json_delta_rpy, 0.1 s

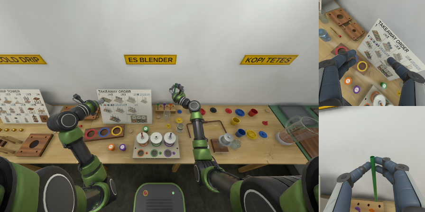R 755 -116 310, 99 12 -8, 12 -99 0, 4, tips 0 -8 145, 12 13 146, -12 13 147. L 523 364 366, 64 25 -73, 59 -77 25, 71, tips 0 45 145, 12 -44 146, -12 -44 146. Base. Head 0 52. Camera 110 0 896, 62 0 -79, 0 -100 0

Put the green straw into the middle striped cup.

{"right": {"position": {"x": -26.4, "y": 11.0, "z": -0.9}, "rotation": {"roll": -0.1, "pitch": -0.1, "yaw": 1.6}, "grip": 0.00}}
